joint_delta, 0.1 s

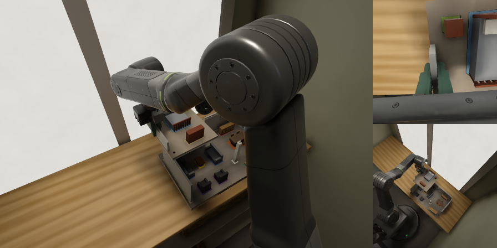R joints -12 34 75 1 71 13, 586 51 225, 0 2 -100, -1 -100 -2, 8. Torso joints 445. Base. Camera 123 221 731, 60 -38 -70, -55 -84 -2

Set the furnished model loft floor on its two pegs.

R542483515490506466493 B500500500
